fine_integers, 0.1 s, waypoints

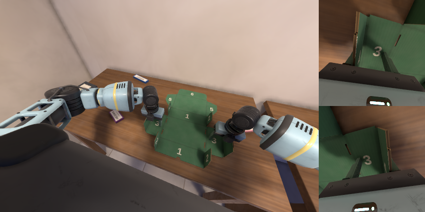R 499 -176 16, 0 9 -100, 0 -100 -9, 61. L 487 170 15, 0 -7 -100, 1 -100 7, 61. Base. Head 20 48. Camera 174 27 542, 63 23 -74, 34 -94 0
49926,-17613,1557,-30563,-69,27,6140,48713,17011,1478,30737,125,-58,6085,0,0,0,3487,8366

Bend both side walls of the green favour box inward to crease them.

49989,-16958,2560,-30390,-84,-64,6019,48539,16389,2546,30605,125,-29,5972,8,-37,-3,3407,8367
